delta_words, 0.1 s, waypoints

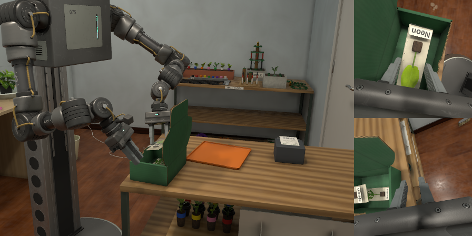R -127 455 1082, 60 80 -1, -22 16 -96, 26. L -64 473 1304, 2 88 -47, -95 16 26, 51. Base. Camera 1350, 0 28 96, 100 -2 0

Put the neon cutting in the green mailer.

R right 0 tipaway 0 L left 4 down 17 near 15 tipaway 0 close 2 B500500499
